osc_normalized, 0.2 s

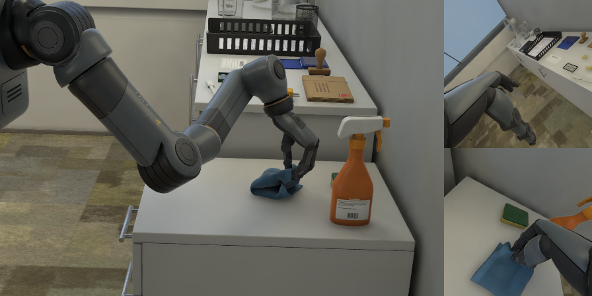R 399 -612 56, 3 18 -98, -17 -97 -18, 0, tips 16 39 124, 24 54 125, 6 54 126, -13 48 121. L 600 -89 500, 0 0 -100, -100 0 0, 96, tips 17 13 122, 29 -106 123, 6 -107 125, -18 -107 121. Camera -1107 -694 654, 93 15 -35, 17 -99 3

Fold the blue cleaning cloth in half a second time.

[-0.013, 0.000, -0.065, -0.032, 0.006, -0.056, 1.00, 0.000, 0.000, 0.000, 0.000, 0.000, 0.000, 0.000, 0.000, 0.000, 0.000, 0.000, 0.000, 0.000, 0.000, 0.000, 0.000, 0.000, 0.000, -1.00, 0.000, 0.000, 0.000, 0.000, 0.000, 0.000, 0.000, 0.000, 0.000, 0.000, 0.000, 0.000]
